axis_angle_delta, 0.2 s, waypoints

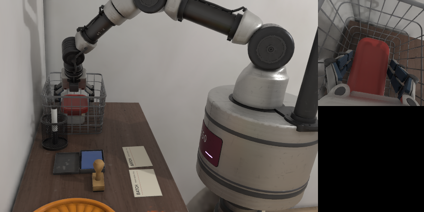R 557 -417 72, -1 -50 -87, -100 -1 1, 107. Camera 525 728 509, -25 -90 -36, -97 23 10

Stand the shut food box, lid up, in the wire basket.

position: 0.0 0.8 5.1; rotation: -0.21 -0.71 -0.68 0.4; gripper: 10.9
